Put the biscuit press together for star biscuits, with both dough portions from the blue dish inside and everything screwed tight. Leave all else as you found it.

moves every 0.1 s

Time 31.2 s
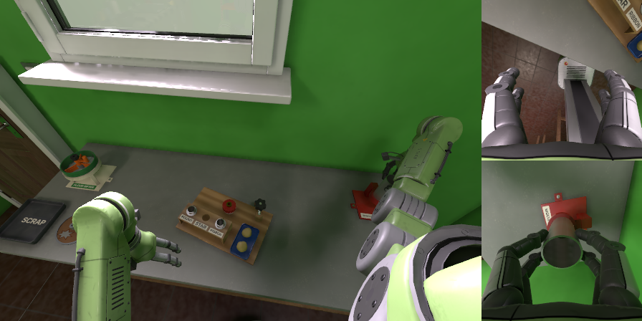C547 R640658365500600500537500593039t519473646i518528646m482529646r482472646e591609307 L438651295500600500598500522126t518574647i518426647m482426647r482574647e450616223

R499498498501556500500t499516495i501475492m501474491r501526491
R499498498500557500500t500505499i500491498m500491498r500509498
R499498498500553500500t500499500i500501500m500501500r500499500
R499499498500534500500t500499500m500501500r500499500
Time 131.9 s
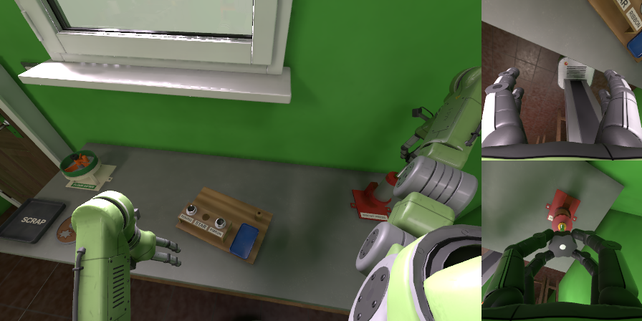C547 R639623366500600500598500521026t519481646i518523647m482521647r482482646e592584309 L438651295500600500598500522126t518574647i518426647m482426647r482574647e450616224

R498498500500523500500t500498500i500501500r500498500
Ri500501499m500501499r500498499
R498498499501500500500t500497500i500502500m500502500r500497500
R498498499501487500500t500493500i500505499m500506499r500492500
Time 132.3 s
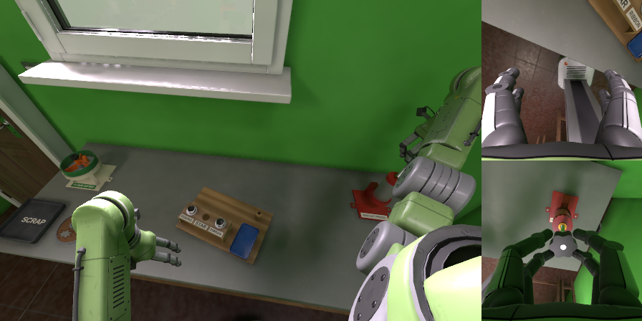C547 R639623366500600500599500511031t519478646i518526646m482524646r482479646e593585309 L438651295500600500598500522126t518574647i518426647m482426647r482574647e450616224

R499498499500466500500i500506500m500506500r500491501
R499499499500450500500i500504500m500506500
R499499498500445500500t499498501i500500501r500497501
R499499498500444500500m500500501
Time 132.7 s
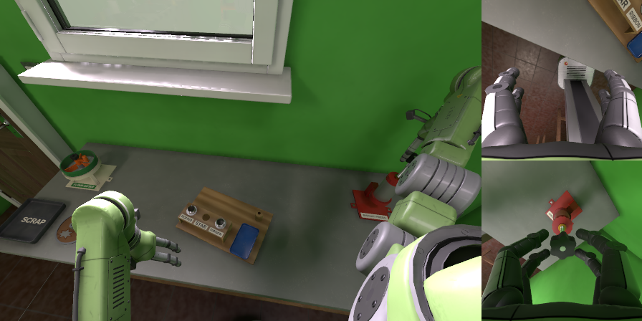C547 R639623366500600500569500572041t519473646i518530647m482530646r482471647e592582308 L438651295500600500598500522126t518574647i518426647m482426647r482574647e450616224

R499499498500444500500i500498500m500498500
R499499498500443500500r500501500
R499499498500443499500e499494500
R499498499500444499500e500499501
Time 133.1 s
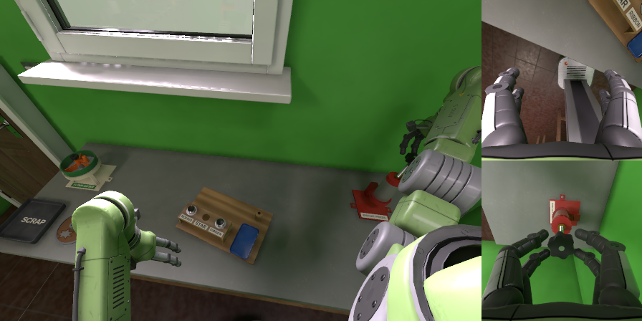C547 R639623366500600500495500600040t518472647i518528646m482528646r482472647e592579307 L438651295500600500598500522126t518574647i518426647m482426647r482574647e450616224

R499499499500444500500e501501501
R499499499500444500500
R499499498500444500500e500499500
R499498498500444500500e501502501
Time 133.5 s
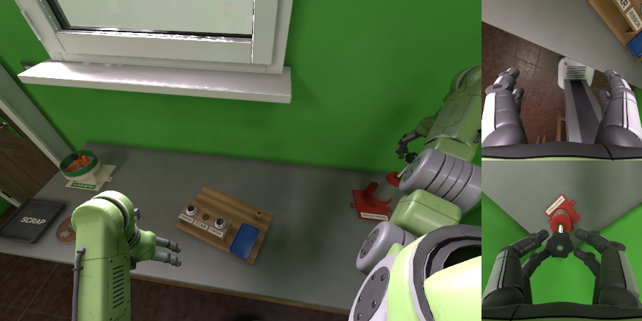C547 R639623366500600500425500567040t518472647i518528646m482528646r482472647e592578307 L438651295500600500598500522126t518574647i518426647m482426647r482574647e450616224

R499499498500444500500
R499498499500443499500e500499501
R499499498500443499500e500500501
R499499498500444500500e501502501
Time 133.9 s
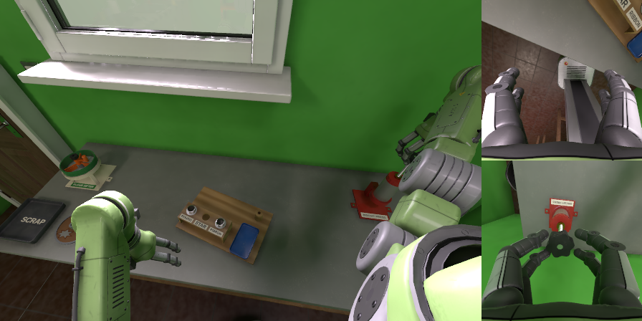C547 R639623366500600500400500492040t518472647i518528646m482528646r482472647e592578307 L438651295500600500598500522126t518574647i518426647m482426647r482574647e450616224

R499499498500444500500e501500501
R499498499500444500500e500499501
R499498499500443500500e500499501
R499499498500444500500e500501501
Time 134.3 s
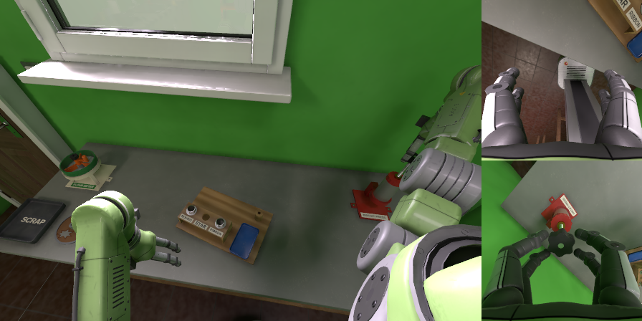C547 R639623366500600500436500423040t518472647i518528646m482528646r482472647e592578308 L438651295500600500598500522126t518574647i518426647m482426647r482574647e450616224

R499499498500443499500e500501500
R499499498500444499500e500500500
R499498499500443500500e500500501
R499499499500444500500t500506499i500495500m500495500r500506499e501500501
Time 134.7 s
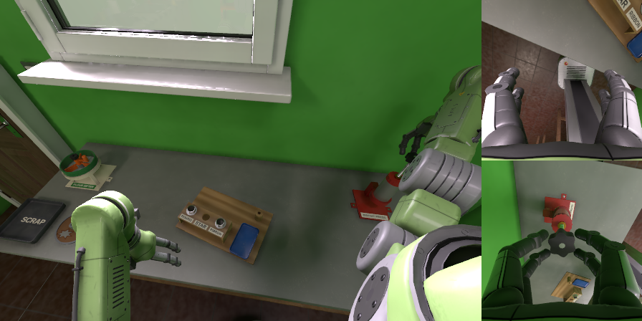C547 R640623366500600500512500401040t518472647i518528646m482528646r482472647e592578308 L438651295500600500598500522126t518574647i518426647m482426647r482574647e450616224

R499499498500444500500e501500500
R499499498500456500500t500506500r500505500e501503500
R499498498500477500500t500499500i500495500m500496500r500504500
Rt500499500i500501500m500501500r500504500
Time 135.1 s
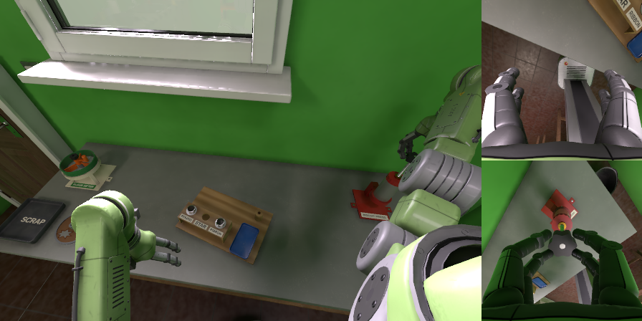C547 R640622366500600500558500419032t518477647i518524647m482523646r482478646e592578308 L438650295500600500598500522126t518574647i518426647m482426647r482574647e450616224

Rm500501500r500505500
Rt500501500i500498500m500499500r500501500
R499499499501511500500t500508498i500487497m500488497r500510497
R499499499501532500500t500514495i500477492m500479493r500519492
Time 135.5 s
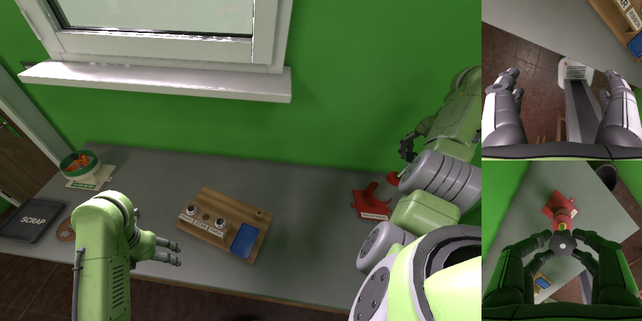C547 R640623366500600500549500413029t518478646i518523647m482522646r482481646e592579308 L438650295500600500598500522126t518574647i518426647m482426647r482574647e450616224

R499499498500548500500t500517494i500473490m500474490r500523490
R499499499500554500500i500475490m500478491e502506503
R499499499500554500500t500516494m500480492e501501501
R499499498500554500500e501499501
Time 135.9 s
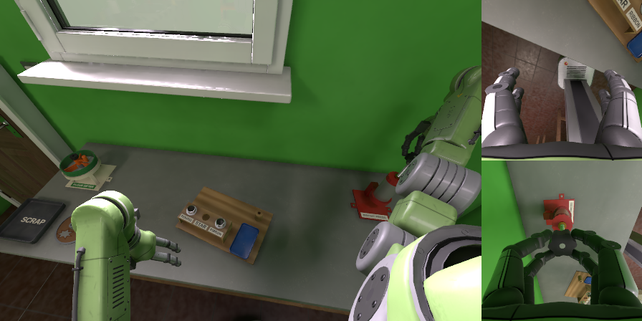C547 R640623366500600500475500403027t519479646i518522646m482519645r482482646e592582308 L438651295500600500598500522126t518574647i518426647m482426647r482574647e450616224

R499499498500554500500e501499501
R499499498500554500500e501500500
R498499498500554500500e500500500
R498499497500555500500e501500500
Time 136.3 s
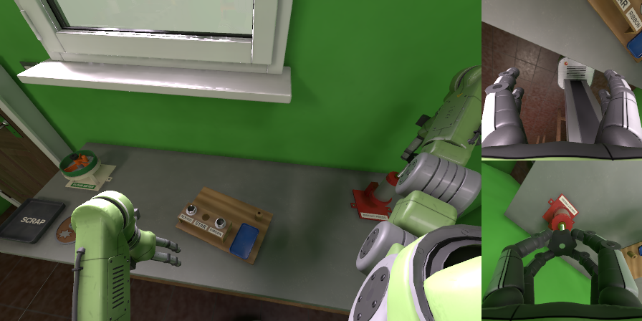C547 R640623366501600500415500448027t519479646i518522646m482518645r482482646e592582308 L438651295500600500598500522126t518574647i518426647m482426647r482574647e450616224

R498499497501554500500e501500500
R498499497501554501500
R497499497500554501500e501501501
R497499497500554501500e500499501
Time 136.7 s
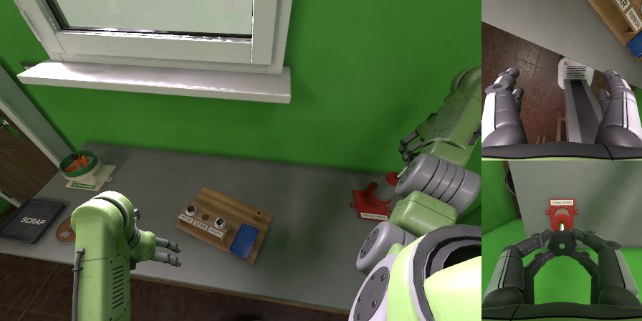C547 R640623366500600500402500522027t519479646i518522646m482518645r482482646e592583308 L438651295500600500598500522126t518574647i518426647m482426647r482574647e449616223

R497499497500554500500e500500500
R496499497500555500500e500501500
R496499498500554500500e500501501
R496499498501554500500e500501501
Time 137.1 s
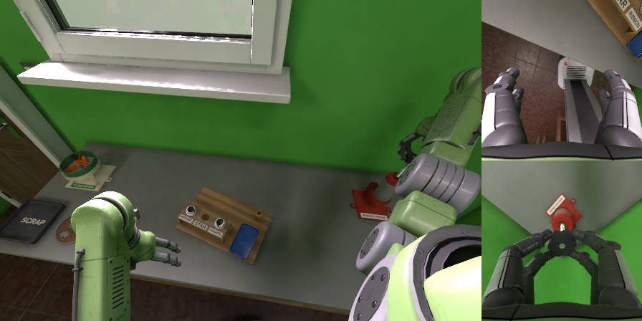C547 R640623366500600500446501584027t519479646i518522646m482518645r482482646e592582308 L438651295500600500598500522126t518574647i518426647m482426647r482574647e449616224

R496499498501554500500e500501500
R496499499501554501500e500500500
R495499499501546501500e501501501
R495499499500531500500e500501501
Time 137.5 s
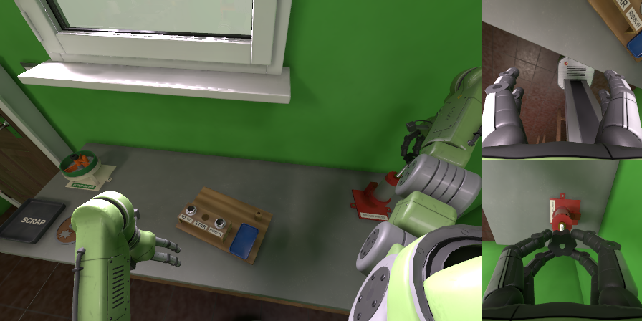C547 R640624366500600500512500599027t519479646i518522646m482519645r482482646e592582308 L438651295500600500598500522126t518574647i518426647m482426647r482574647e449616224

R496499500500519500500e500500501
R496499500500515500500e500500500
R496499500501514500500e500501500
R496499500501514500500
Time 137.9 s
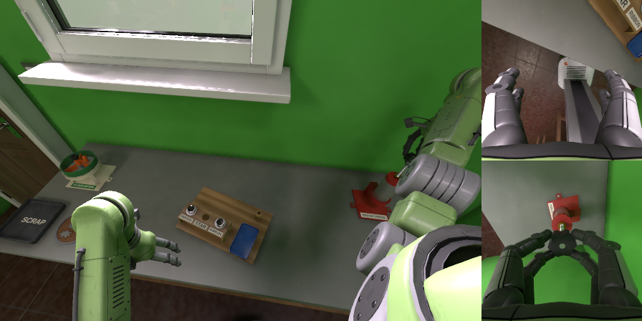C547 R640624366500600500534500594027t519479646i518522646m482519645r482482646e592582309 L438651295500600500598500522126t518574647i518426647m482426647r482574647e449616224

R496499500500514500500
R496499500500515500500e500500501
R496499500500515500500e499499500
R496499500501514500500
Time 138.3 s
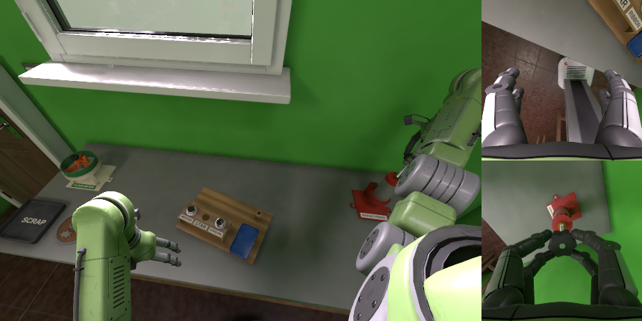C547 R640624366500600500552500585027t518479646i518522646m482519646r482482646e592583309 L438651295500600500598500522126t518574647i518426647m482426647r482574647e449617224

R496499501501514500500
R496499501500515500500
R496499501500513500500e500498501 Le500501500
R497499501500509500500e499497500
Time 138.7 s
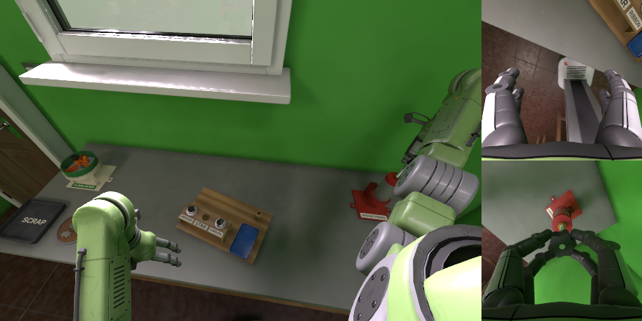C547 R640625366500600500567500574025t519479646i518520646m482519645r482483645e592584309 L438652295500600500598500522126t518574647i518426647m482426647r482574647e449617224

R497498500501506500500
R498499499500500500500
R498499499500498500500
hold
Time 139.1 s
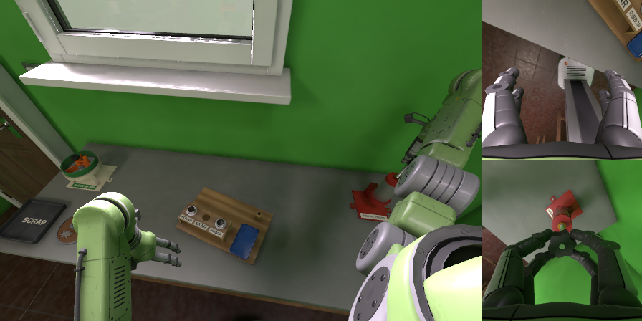C547 R640625366500600500567500574024t519480646i518520646m482519645r482483645e592583309 L438652295500600500598500522126t518574647i518426647m482426647r482574647e450617224

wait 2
Rt499513495i501481493m501484494r501517493
R498497499t500506498i500492498m500493498r500507498
R498489499t500499500i500501500m500501500r500499500
R498480498
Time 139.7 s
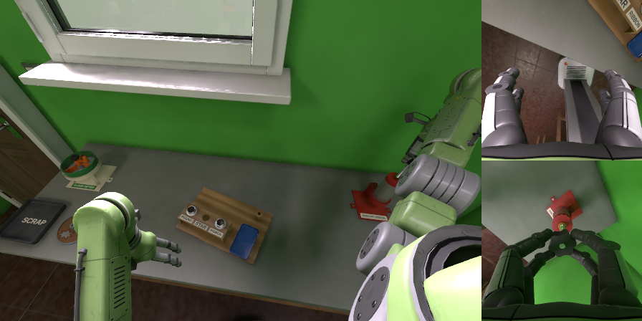C547 R640623365500600499567501574027t520479646i518522647m482521646r482480646e592583308 L438652295500600500598500522126t518574647i518426647m482426647r482574647e449617224

R497472490t500499500
R494472478t500499499i500501499m500500499r500500499
R492482461t499493500i500506500m500507500r500492500
R492490450t499487501i500512501m500513501r500485501
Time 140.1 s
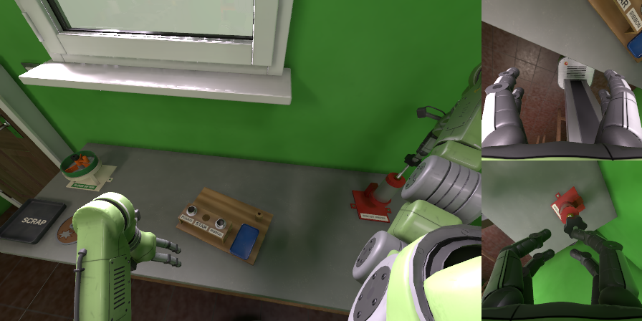C547 R638614355501600501567499574034t519475646i518525646m482523646r482477646e591578302 L438652295500600500598500522126t518574647i518426647m482426647r482574647e450617224

R493506446t499483501i500516501m500518501r500481501
R493519449t500485501i500516501m500517501r500483501
R491531454i500511500
R488536457r500494500
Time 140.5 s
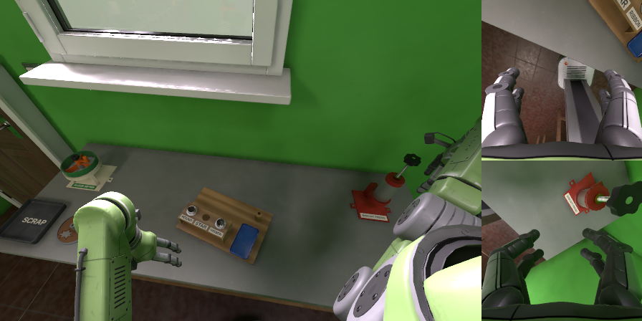C547 R635622336501600501567499574067t519458647i518541647m482541647r482459647e583585288 L438652295500600500598500522126t518574647i518426647m482426647r482574647e450617224

R485538462499500501500
R485535467
R489529475m500501500
R493523485
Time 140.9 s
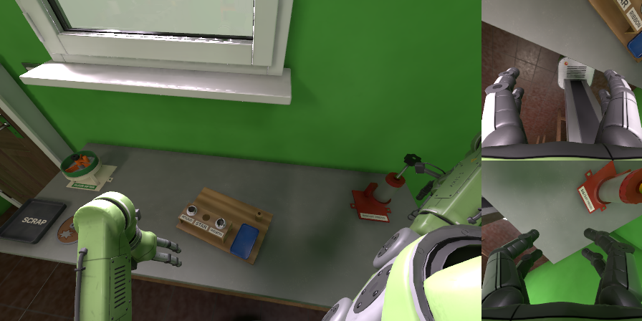C547 R630635324501600501567499574069t519457647i518543647m482542647r482458647e576598277 L439652295500600500598500522126t518574647i518426647m482426647r482574647e450617225

R497513493
hold
R499500499
hold
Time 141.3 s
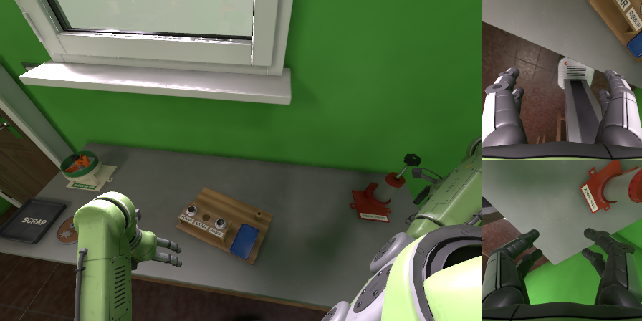C547 R630638323500600500567500574069t519457647i518543647m482543647r482458647e574601276 L439652295500600500598500522126t518574647i518426647m482426647r482574647e450617224

hold
hold
hold
hold
hold
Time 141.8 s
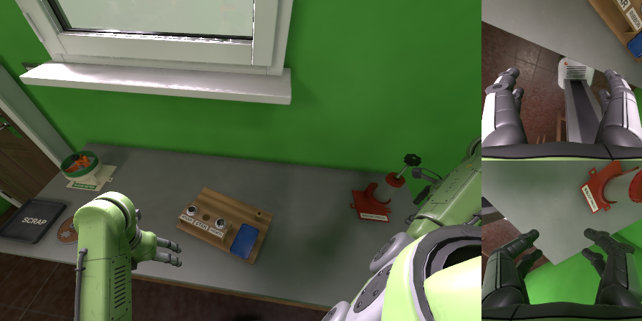C547 R630638323500600500567500574069t519457647i518543647m482543647r482458647e574601276 L439652295500600500598500522126t518574647i518426647m482426647r482574647e450617225

hold
hold
hold
hold
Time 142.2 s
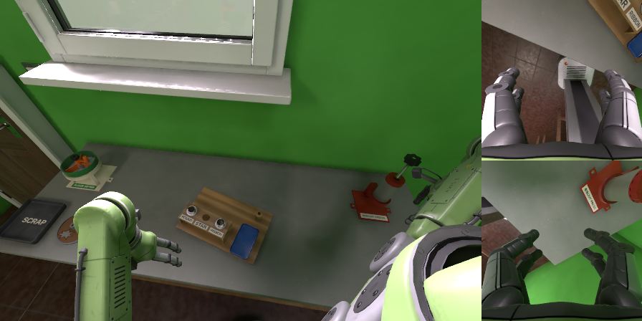C547 R630638323500600500567500574069t519457647i518543647m482543647r482458647e574601276 L439652295500600500598500522126t518574647i518426647m482426647r482574647e450617224

done
